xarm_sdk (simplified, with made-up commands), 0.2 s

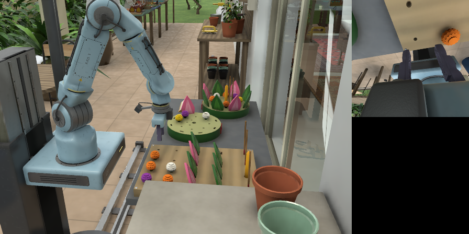R 371 70 71, 0 0 -100, 0 -100 0, 41. Base. Camera 576 -1049 629, -12 91 -40, 99 13 -1
arm.set_servo_cartesian([371.5, 69.6, 71.4, -179.8, 0.2, 0.1])
arm.set_gripper_position(487)
base.move(0.0, 0.0, 0.0)

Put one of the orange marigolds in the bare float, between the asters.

arm.set_servo_cartesian([363.5, 21.1, 67.2, -180.0, 0.2, 0.1])
base.move(0.0, 0.1, 0.0)
